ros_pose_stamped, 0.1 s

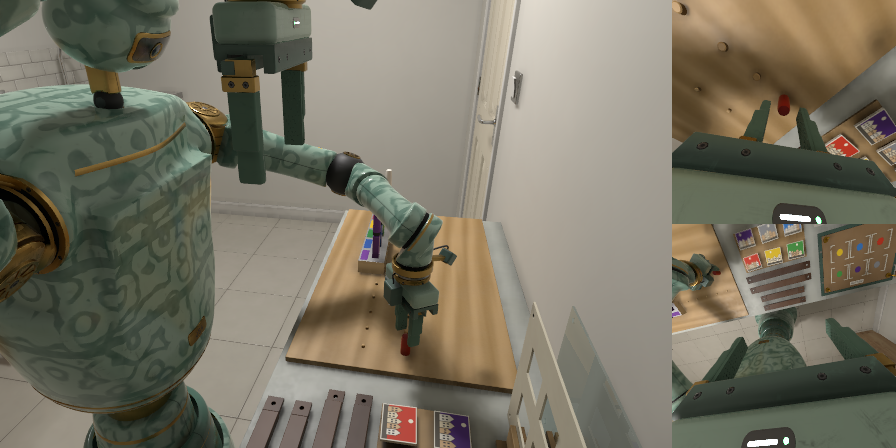R 378 -164 477, 0 0 -100, 0 -100 0, 110. L 511 110 63, 0 1 -100, 51 -86 -1, 38. Base. Camera 512 -542 590, -18 88 -43, 98 20 -1
right_pose: {position: {x: 0.3775, y: -0.1639, z: 0.4775}, orientation: {x: -1.000, y: 0.000, z: 0.002, w: 0.000}}
right_gripper: {position: 0.1100}
left_pose: {position: {x: 0.5108, y: 0.1097, z: 0.0627}, orientation: {x: -0.964, y: -0.264, z: -0.003, w: 0.004}}
left_gripper: {position: 0.0376}
base: {forward: 0.0000, left: 0.0000, turn_left: 0.000}

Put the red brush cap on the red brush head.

left_pose: {position: {x: 0.5102, y: 0.1095, z: 0.0512}, orientation: {x: -0.964, y: -0.264, z: -0.003, w: 0.003}}
base: {forward: 0.0001, left: -0.0002, turn_left: 0.000}
